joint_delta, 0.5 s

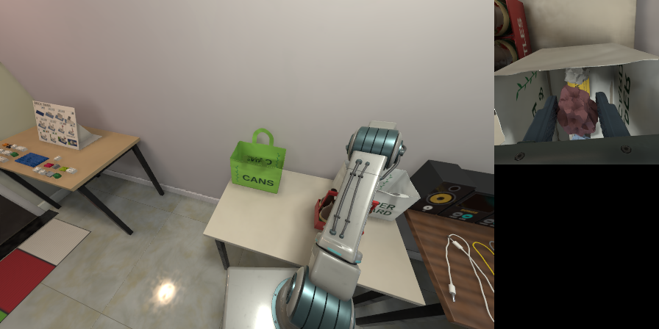R joints 27 52 -17 68 15 63 61, 578 -381 913, -1 0 -100, 96 -27 -1, 43. Torso joints 512. Base. Head 1 44. Camera 6 151 1527, 72 1 -69, 2 -100 0

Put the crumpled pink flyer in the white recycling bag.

R507583515516519398488494 B500500500
